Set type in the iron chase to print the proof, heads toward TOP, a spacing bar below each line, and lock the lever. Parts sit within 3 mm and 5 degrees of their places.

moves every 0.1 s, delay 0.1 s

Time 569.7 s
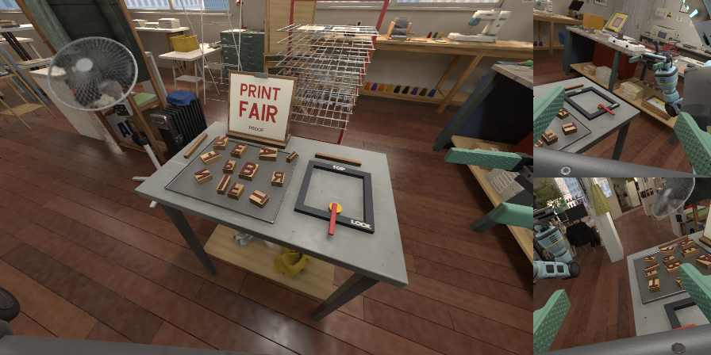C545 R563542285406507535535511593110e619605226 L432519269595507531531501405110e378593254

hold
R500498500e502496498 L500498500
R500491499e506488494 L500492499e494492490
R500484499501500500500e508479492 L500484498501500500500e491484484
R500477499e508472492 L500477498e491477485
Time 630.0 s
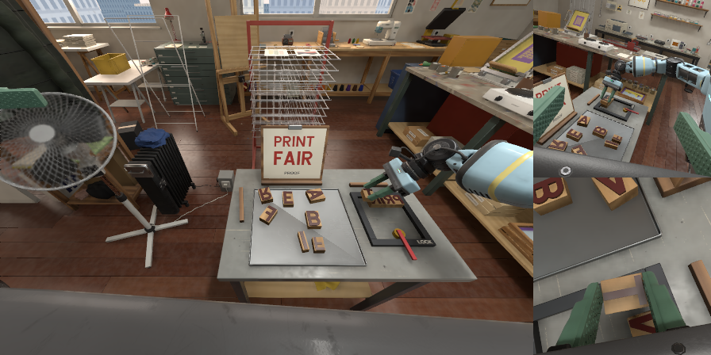C545 R587621346441581506511500599041e628557268 L433524290595507530530501405110e375597256

R502514502500495499500
R501509500
R501503500
R500500501501500500500
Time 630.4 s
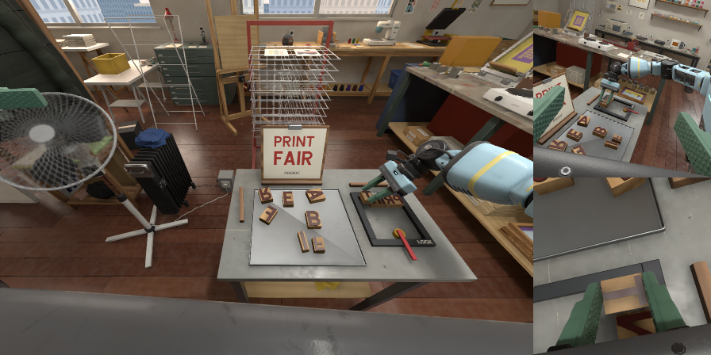C545 R588626347442581501501500600041e624560273 L433524290595507530530501405110e375597256

Re500497501
R500500500
hold
hold
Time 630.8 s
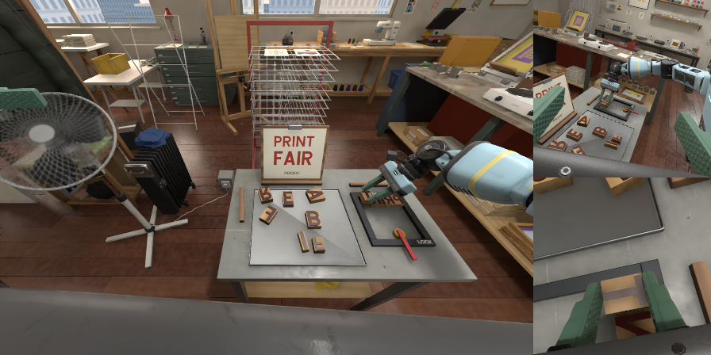C545 R588626347441581501501499600041e624559273 L433524290595507530530501405110e375597256

R500502500
R501504501
R501505501499499500500
R500505500
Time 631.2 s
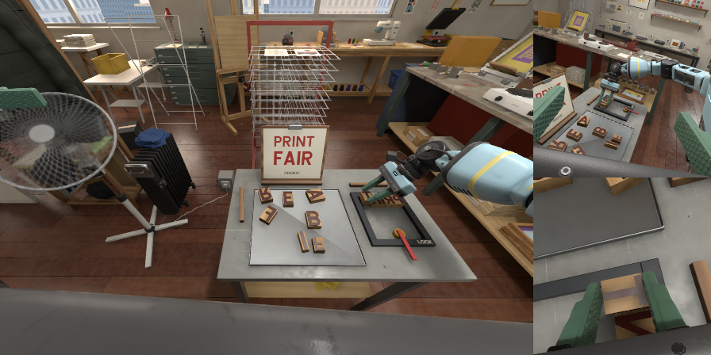C545 R588627347441581501501500600041e623559273 L433524290595507530530501405110e375597256

R500505500500500500500
R502505500
R502505500
R500505500
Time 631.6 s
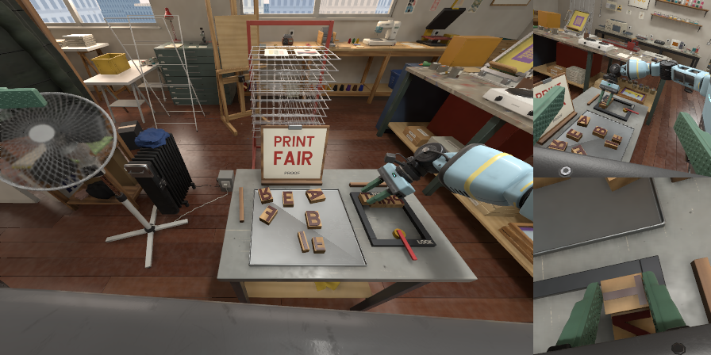C545 R589629347441581500501500600041e623561274 L433524290595507530530501405110e375597256

R500505501
R500505501
R500505501
R500504501
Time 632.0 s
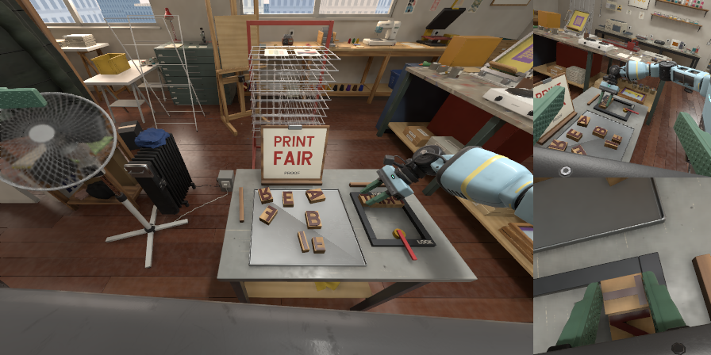C545 R589631347441581500501500600041e622562274 L433524290595507530530501405110e375597256

R500504500
R500503500
R500502500
hold
